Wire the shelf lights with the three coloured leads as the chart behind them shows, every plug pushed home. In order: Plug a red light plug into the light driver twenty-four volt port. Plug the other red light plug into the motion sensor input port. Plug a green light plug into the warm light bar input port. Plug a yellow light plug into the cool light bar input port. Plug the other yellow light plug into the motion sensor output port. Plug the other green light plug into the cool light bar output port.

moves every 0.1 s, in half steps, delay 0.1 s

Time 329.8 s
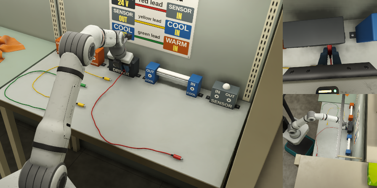C537 R492717578519591537589500455012e459629473

R503498501
R499498496
hold
R499498496500500500500
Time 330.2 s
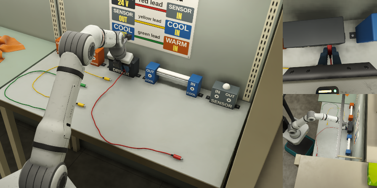C537 R492717578519590538589500455012e458628473

hold
hold
R499498496500500500520
hold
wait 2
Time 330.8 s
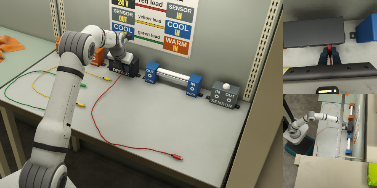C537 R492717578519590538590500456018e459628472

hold
hold
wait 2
R497490495
R495480486500502500500
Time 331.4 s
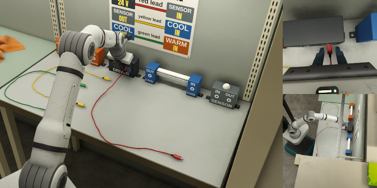C537 R492717577519591538590500455032e458627472

R500470466500508500500
R511468446500514500500
R527476420500524500500
R540488404500534500500
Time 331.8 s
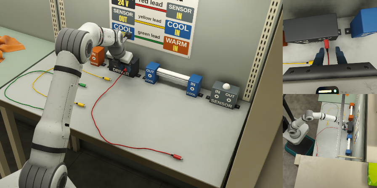C537 R493711569522590537586500449032e457619464

R548498394498540501500
R549500391498540501500
R550502390500540500500
R549500388499542498500
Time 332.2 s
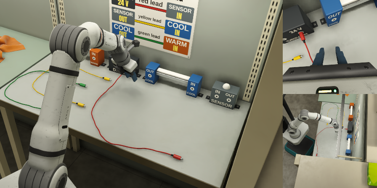C537 R503711547530591530569501428032e458611452

R549500388499542498500
R550500390498542501500
R550500390498540501500
R549500391500542500500
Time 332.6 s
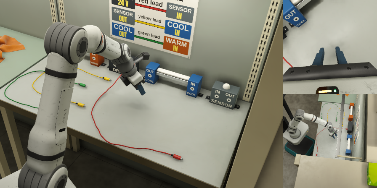C537 R513711524537591519544501410032e458606441

R547500389499542498500
R548500387497542499500
R549500388497540499500
R547500389500540500500
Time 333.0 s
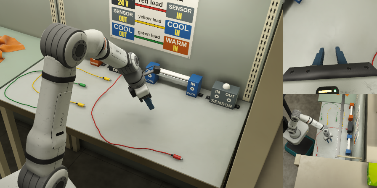C537 R523711501541591507516500401032e459603432

R547500389500540500500
R546500388500542500500
R545502389497542499500
R546500390497542499500
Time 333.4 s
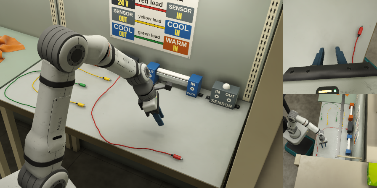C537 R533711477542591495487501401032e460601424

R545500393499540498500
R543500400500536500500
R530500423500528500500
R520500452497518499500
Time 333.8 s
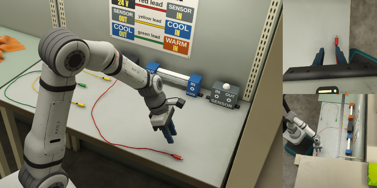C537 R541711456539591484461501408032e462600420

R508500477497510499500
R504500492
hold
hold
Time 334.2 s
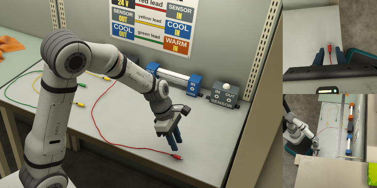C537 R543712451538591481455500411032e463601419

R501512502
R501526502
R504544502
R505552504
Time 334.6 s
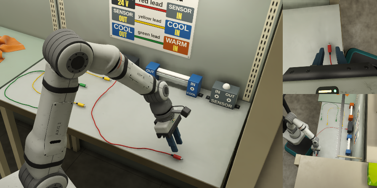C537 R543715452538591481455500411032e466602422

R504552502
R500540500
R499526498
R500516500
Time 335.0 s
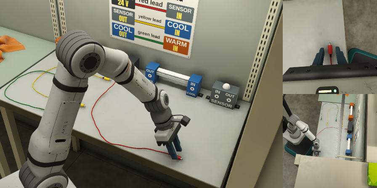C537 R544725452538591481455500411032e471604426

R501508502
hold
hold
R500500500500500500468
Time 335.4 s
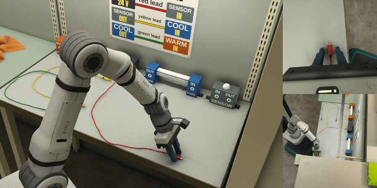C537 R544726452538591481455500411032e472605426

hold
hold
hold
hold
hold
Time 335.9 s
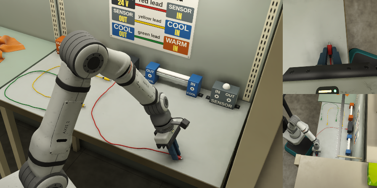C537 R544727452538591481455500411013e472605426

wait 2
R499488498
R501478502500498500500
R508464512502490499500
R518460526500480500500
